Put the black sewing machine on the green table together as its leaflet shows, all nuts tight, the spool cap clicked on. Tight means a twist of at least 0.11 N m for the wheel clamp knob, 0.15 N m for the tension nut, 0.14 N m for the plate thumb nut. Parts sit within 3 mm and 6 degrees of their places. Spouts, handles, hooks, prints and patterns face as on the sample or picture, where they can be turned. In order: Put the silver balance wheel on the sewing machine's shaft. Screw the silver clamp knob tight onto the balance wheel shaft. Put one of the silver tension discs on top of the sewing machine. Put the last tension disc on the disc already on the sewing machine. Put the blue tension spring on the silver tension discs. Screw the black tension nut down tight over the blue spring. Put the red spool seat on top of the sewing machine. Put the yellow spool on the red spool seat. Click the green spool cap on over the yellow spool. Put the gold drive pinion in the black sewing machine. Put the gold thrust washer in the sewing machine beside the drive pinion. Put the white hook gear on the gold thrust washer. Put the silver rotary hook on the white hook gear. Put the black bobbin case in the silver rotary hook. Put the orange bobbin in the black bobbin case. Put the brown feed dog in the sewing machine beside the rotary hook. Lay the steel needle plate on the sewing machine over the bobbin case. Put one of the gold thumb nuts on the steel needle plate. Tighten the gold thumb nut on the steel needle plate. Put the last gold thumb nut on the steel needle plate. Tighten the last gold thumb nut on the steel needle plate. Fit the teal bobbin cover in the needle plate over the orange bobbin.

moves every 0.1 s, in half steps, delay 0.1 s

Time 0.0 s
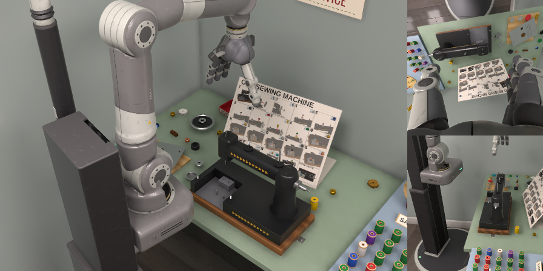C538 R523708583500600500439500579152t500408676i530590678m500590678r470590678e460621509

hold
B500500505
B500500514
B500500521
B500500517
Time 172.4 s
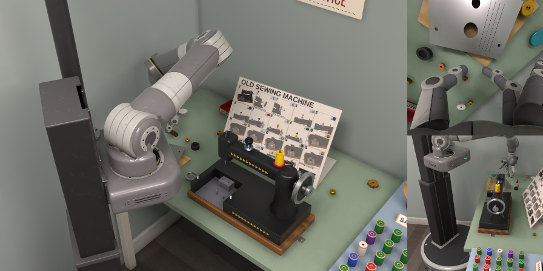C538 R453808665498600496401498511031t500471676i530625657m500526678r470625657e505685601

R486502512504464499500
R484504514504464501500e491508507
R481504515504466501500e491510507
R479504515504466501500e486510510
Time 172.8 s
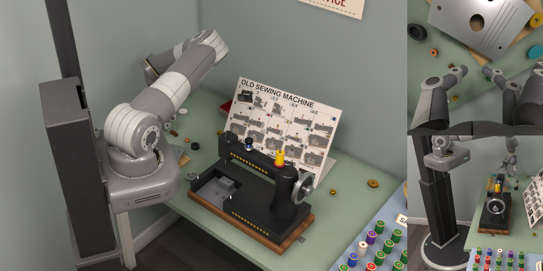C538 R449809668499600499401499483031t500471676i530625657m500526678r470625657e502686603

R477504517506464501500
R477506519506464501500
R477506519504464501500
R473506520504466501500
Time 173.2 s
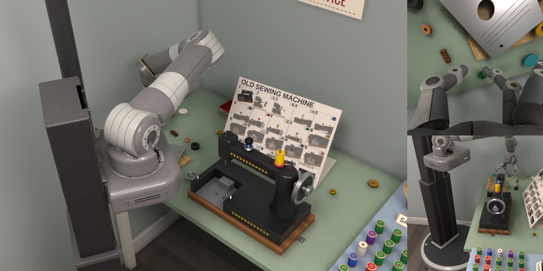C538 R444810672498600502410499456031t500471676i530625657m500526678r470625657e499688606

R470506522504468503500
R471506520504470503500
R475506520504474503500
R477504517504478503500e487516508
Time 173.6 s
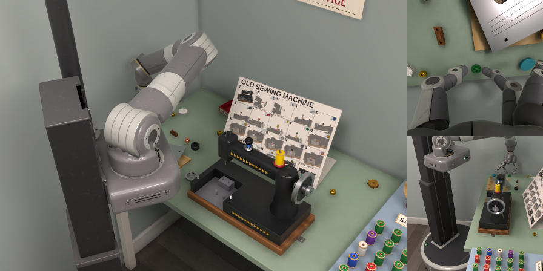C538 R438812677496600503424499435031t500471676i530625657m500526678r470625657e494691608

R482504513504482501500e493514503
R486502510502486500500
R491500509500490500500
R493502503
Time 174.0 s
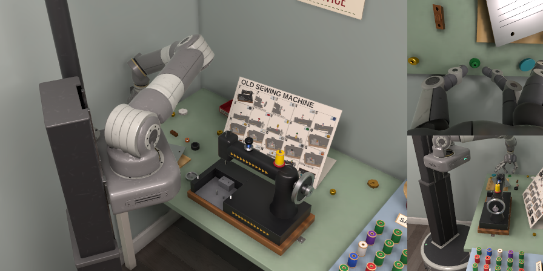C538 R434813680495600504433500426031t500471676i530625657m500526678r470625657e491694610

R498502500
R500500500502500500500
hold
hold
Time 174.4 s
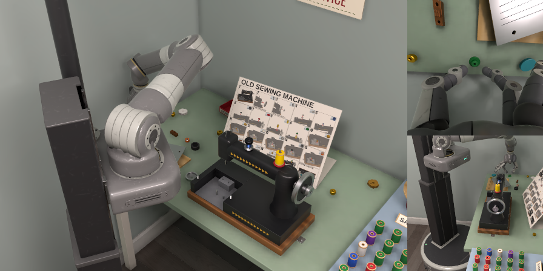C538 R433813680495600505434500425031t500471676i530625657m500526678r470625657e490694610

R502512500
R504524501
R504528501
R502524500
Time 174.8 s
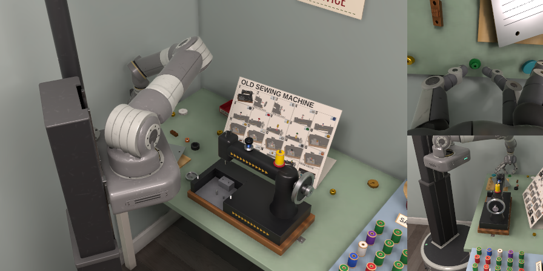C538 R434817680495600505434500425031t500471676i530625657m500526678r470625657e490696610

R500520498
R498514498
R500506500
hold
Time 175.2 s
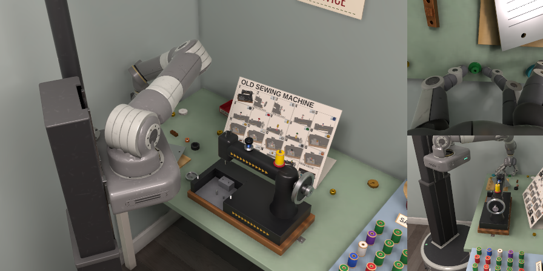C538 R434821680495600505434500425031t500471676i530625657m500526678r470625657e489699611

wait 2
Rt500505500m500495500
hold
Rt500505500m500495500
Rt500505500m500495500
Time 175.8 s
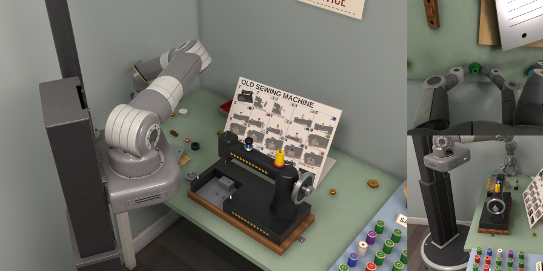C538 R434821680495600505434500425024t500475676i530625657m500522678r470625657e489699611

Rt500505500m500495500
Rt500505500m500495500
Rt500501500m500494500
hold
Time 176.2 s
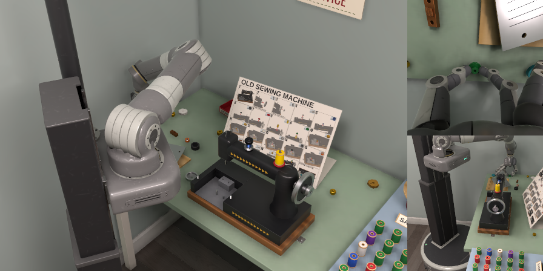C538 R434820680495600505434500425016t500479676i530625657m500518679r470625657e489699611

Rt500503499m500496498
R500502500t500507498i500498501m500493497r500497503
Rt500510497i500494505m500490496r500493506
Ri500493506m500488495r500493506
Rt500509497i500492506r500492506
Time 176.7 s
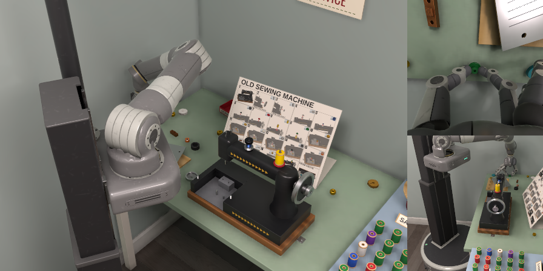C538 R434820680495600505434500425014t500480676i530622659m500517678r470622659e489699611

Ri500492506r500492506
Ri500492506r500492506
Ri500492505r500492505
Ri500492505r500492505
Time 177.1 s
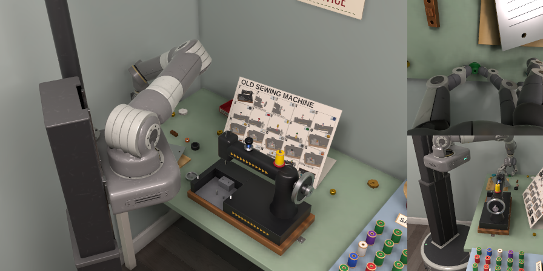C538 R434820680495600505434500425013t500480676i530612667m500517678r470612667e489699611

R500490500i500492505r500492505
R500470500i500492505r500492505
R509450491500506500500
R529442472498514502500e542452478
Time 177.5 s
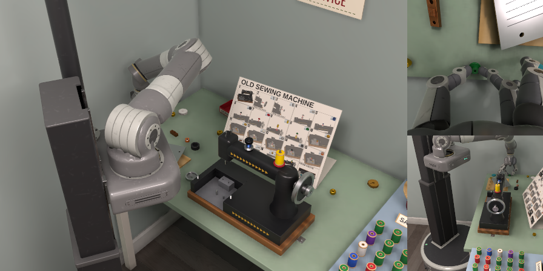C538 R434817680495600505434500425013t500480676i530602673m500517678r470602673e490697611

R547440457498520502500e562450465
R559440445500522500500
R564442439500522500500
R567444436498522502500
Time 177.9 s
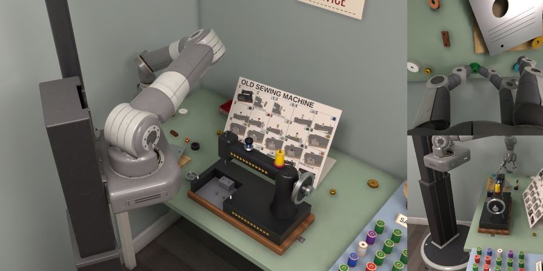C538 R443804672495600506424500435013t500480676i530599675m500517678r470599675e502684603

R569446436496520501500e563444437
R571446436498520500500e557448434
R569446436498520500500e552444429
R569446434498520500500e546444424
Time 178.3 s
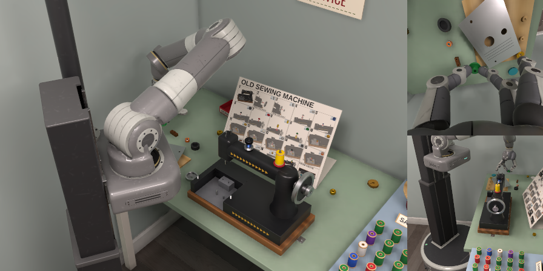C538 R458792657496600506415500448013t500480676i530599675m500517678r470599675e516671589

R569446434498522500500e541446419
R569448434498522500500e535448416
R567448436498520502500e530450414
R567448436498518502500e524452411
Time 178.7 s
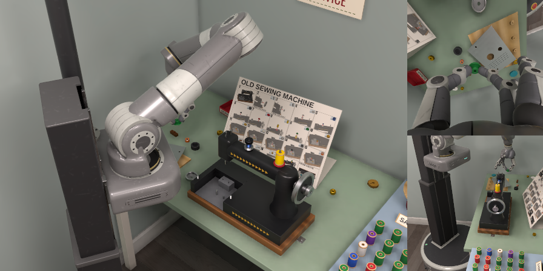C538 R473780643497600507407500463013t500480676i530599675m500517678r470599675e525658570

R569446436498520500500e519454406
R569446436498520500500
R569446436498520502500
R567446436498520502500
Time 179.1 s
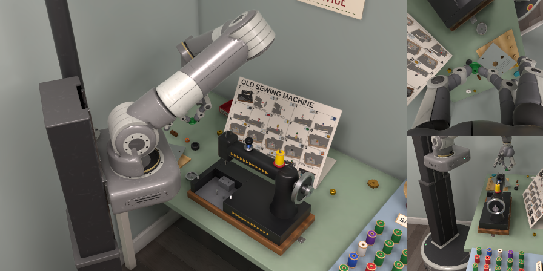C538 R488768628497600507403499477012t500481676i530599675m500516678r470599675e530647549

R567448436498520500500
R567448436498520500500e489468403
R569448436498520500500e485474401
R569450434498520502500
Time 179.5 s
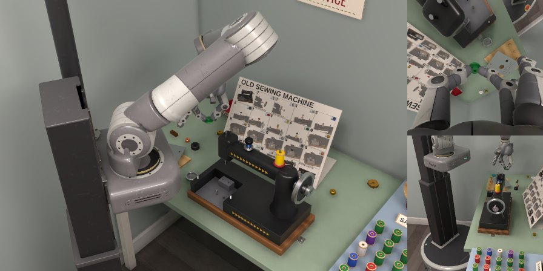C538 R503756613498600507400498493012t500481676i530599675m500516678r470599675e528638526

R569454432500520502500
R570458430500520500500
R572464428498522500500
R572470426498522500500e471492425
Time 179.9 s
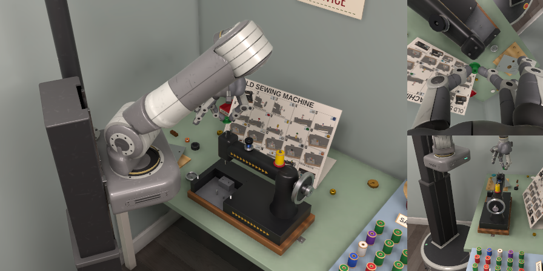C538 R519745598498600507400497508012t500481676i530599675m500516678r470599675e521633504

R573478424498520500500e471498427
R573484422500520500500
R571488424500522500500
R568492426498520500500
